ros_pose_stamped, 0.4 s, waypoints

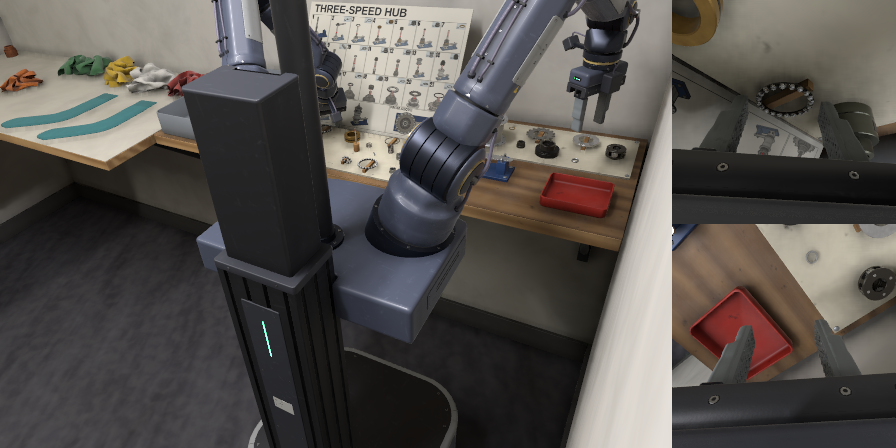R 473 -369 978, 0 0 -100, 84 -54 0, 53. L 461 302 869, 36 36 -86, -71 71 0, 62. Base. Camera -661 -476 1501, 67 46 -58, 51 -86 -9
right_pose: {position: {x: 0.4731, y: -0.3691, z: 0.9777}, orientation: {x: -0.877, y: -0.480, z: 0.000, w: 0.001}}
right_gripper: {position: 0.0529}
left_pose: {position: {x: 0.4607, y: 0.3015, z: 0.8686}, orientation: {x: -0.368, y: 0.892, z: 0.100, w: 0.241}}
left_gripper: {position: 0.0620}
base: {forward: 0.0000, left: 0.0000, turn_left: 0.000}

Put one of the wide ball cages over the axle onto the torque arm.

right_pose: {position: {x: 0.4731, y: -0.3692, z: 0.9778}, orientation: {x: -0.877, y: -0.480, z: 0.000, w: 0.001}}
left_pose: {position: {x: 0.4609, y: 0.3013, z: 0.8691}, orientation: {x: -0.364, y: 0.894, z: 0.099, w: 0.242}}
left_gripper: {position: 0.0233}
base: {forward: 0.0002, left: 0.0000, turn_left: 0.001}
